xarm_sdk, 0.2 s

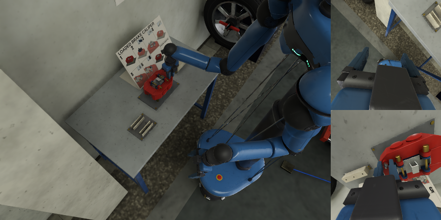R 472 -340 134, 0 0 -100, 76 65 0, 20. L 369 250 203, 48 0 -88, 0 -100 0, 94. Base. Camera 471 532 1274, 2 -48 -88, -100 -1 -2
right.set_servo_cartesian([471.6, -340.2, 134.3, -179.9, 0.1, 130.4])
right.set_gripper_position(179)
left.set_servo_cartesian([369.2, 250.2, 202.8, 180.0, -28.8, -0.1])
left.set_gripper_position(850)
base.move(0.0, 0.0, 0.0)

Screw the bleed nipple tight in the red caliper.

right.set_servo_cartesian([470.7, -339.9, 135.0, -179.9, 0.0, 130.0])
right.set_gripper_position(0)
left.set_servo_cartesian([369.1, 250.2, 202.9, 180.0, -28.8, -0.1])
